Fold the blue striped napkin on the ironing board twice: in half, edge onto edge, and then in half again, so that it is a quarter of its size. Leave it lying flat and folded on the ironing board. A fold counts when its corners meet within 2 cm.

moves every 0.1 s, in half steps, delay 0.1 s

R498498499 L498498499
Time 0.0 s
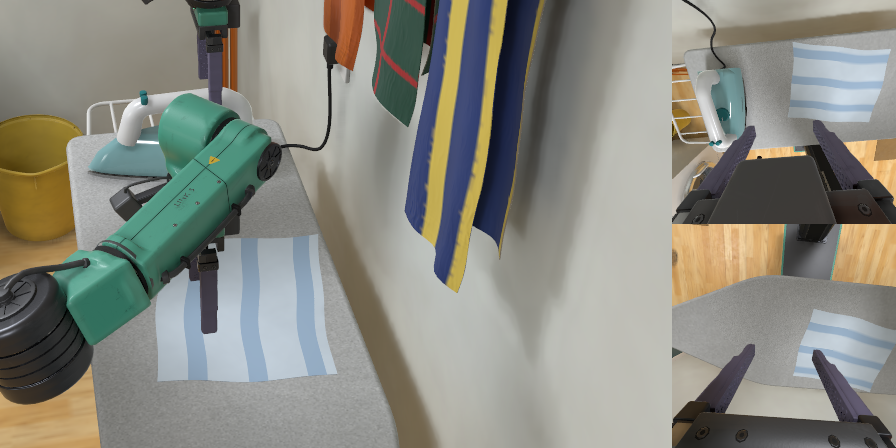C538 R473715483500600500475500597080e442668419 L466705582500600500526500403080e393658592

R499502504500516500500 L499504497500496500500
R502506511500542500500 L502512494500490500500
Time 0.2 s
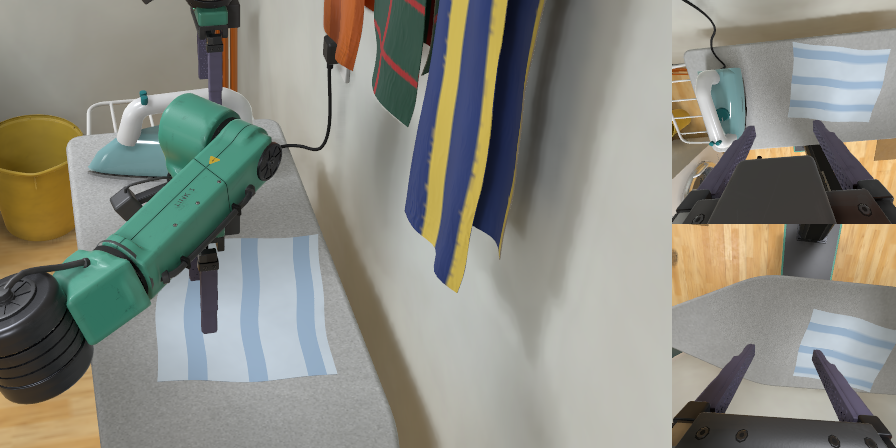C538 R473715483500600500476500597080e442668419 L466705582500600500526500403080e393658592

R504514519500572500500 L507522490500482500500
R507520529500594500500 L511530488500472500500
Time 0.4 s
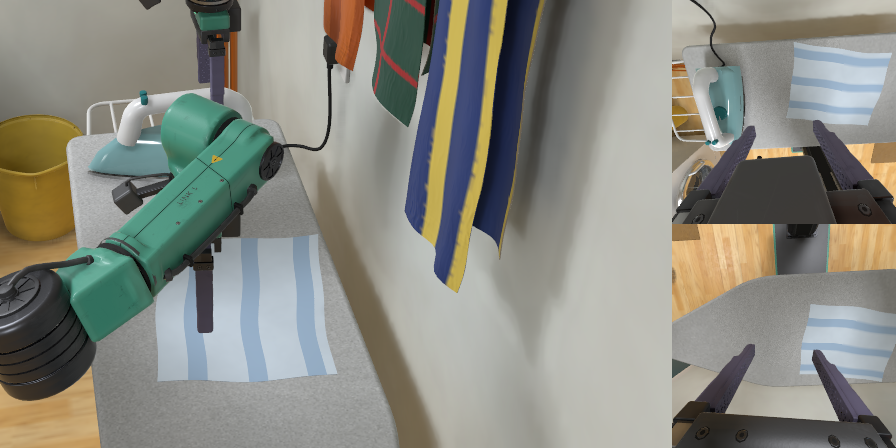C538 R474717486500600500504500600080e443668421 L467708581500600500533500405080e394658592

R509524533500606500500e512494529 L512538486500468500500
R509524533501608498500e510492531 L513540484501468498500
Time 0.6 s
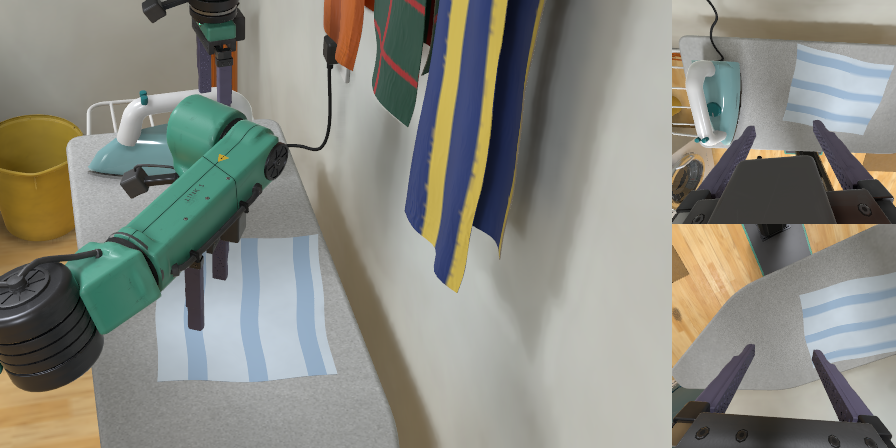C538 R474719488499600500531501595080e443668423 L468711580500600500541500409080e394659592

R509524533501608498500e512496532 L510538485501468498500
R508526532500610500500e512498532 L508536484498468499500
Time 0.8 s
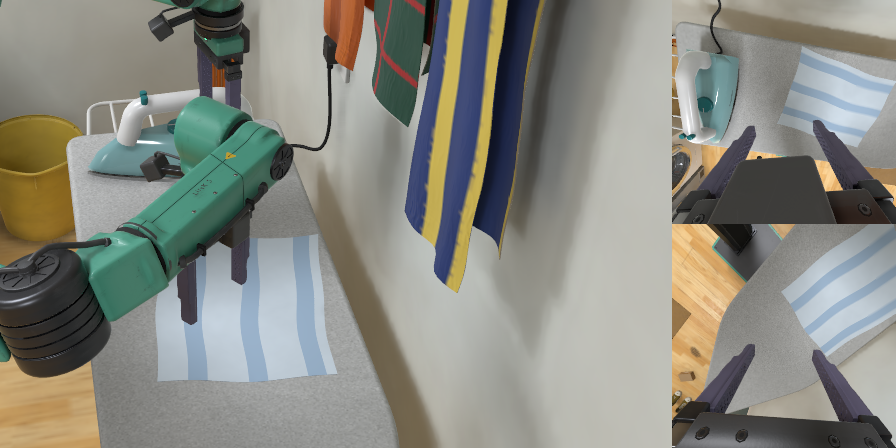C538 R476722492500600500566500575080e444667426 L470716578500600500551500414080e396660592

R508528532500610500500 L510538485498468499500
R509528530501610498500 L512540486500468500500
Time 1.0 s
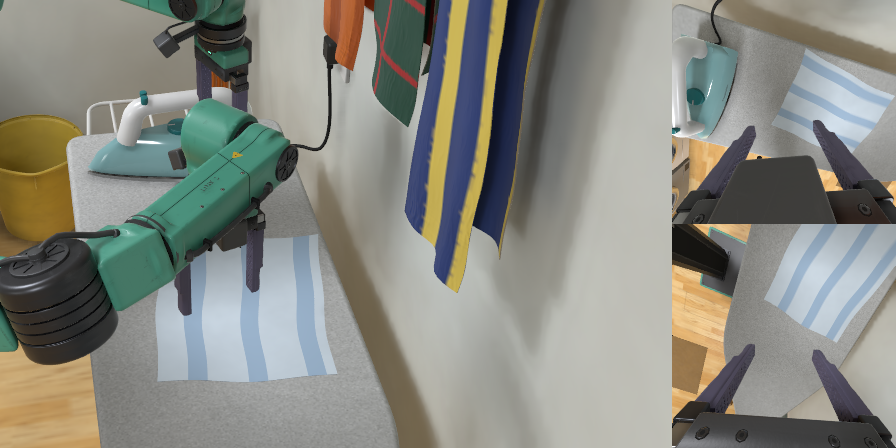C538 R477725495499600499590501543080e446666430 L471720577500600500561500421080e397660591

R509528530501610498500 L511540488500468500500
R508528527501610498500 L509538487500470500500
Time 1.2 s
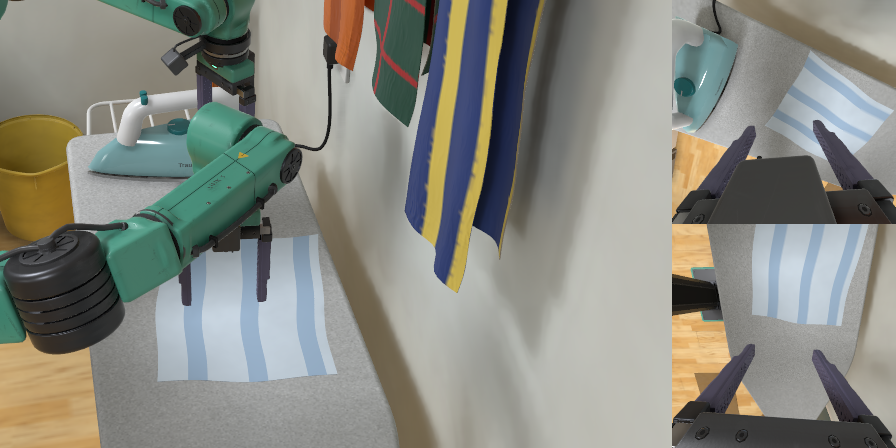C538 R478728499500600500600500504080e447667433 L472724576500600500570500429080e398661591

R508530527501610498500 L506540487500470500500
R507530526501608498500e507500533 L508538488501468498500e517504489
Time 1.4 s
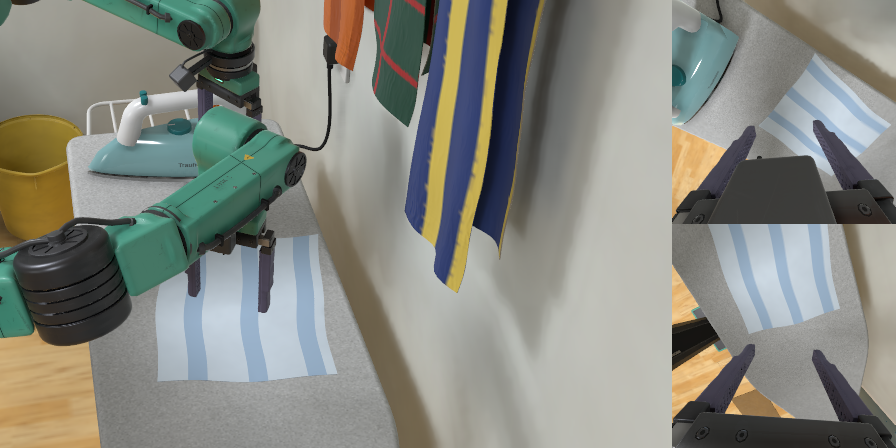C538 R479731502500600500594500465080e448667436 L473729574499600500578500437080e400662590

R505532525500608500500e504500534 L508540488501468498500e517504489
R506532523500610500500 L508540488498468499500e517510489
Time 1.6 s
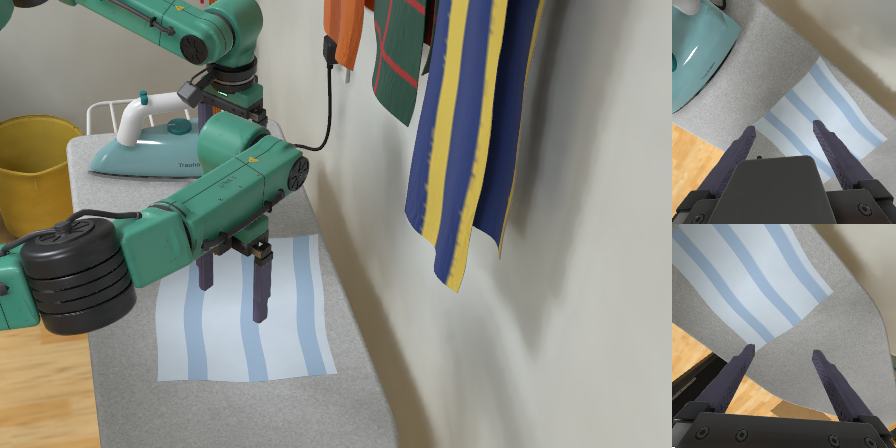C538 R480735505500600500573500431080e449667439 L475733573500600500585500447080e402663589

R506534523501610498500 L507540490498468499500
R506536521501610498500 L507540490501468498500
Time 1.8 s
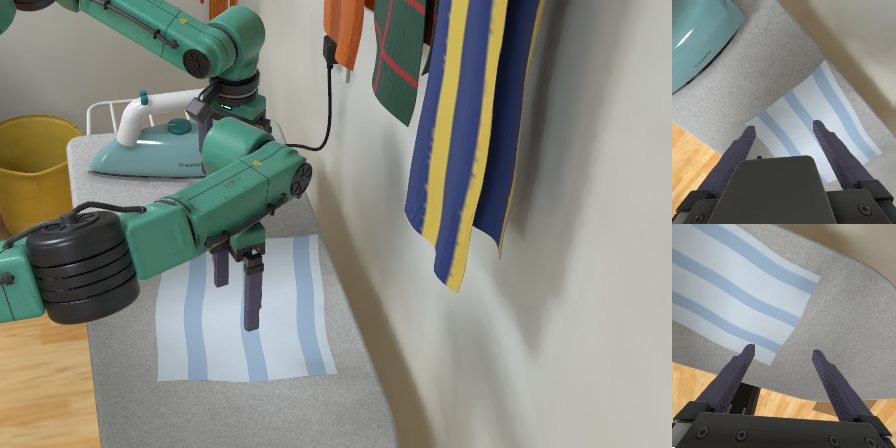C538 R481739508500600500530500405080e449668444 L476739572500600500592500461080e404664588

R505538518500610500500 L504542491500468500500
R503538517500608500500 L503540492500468500500
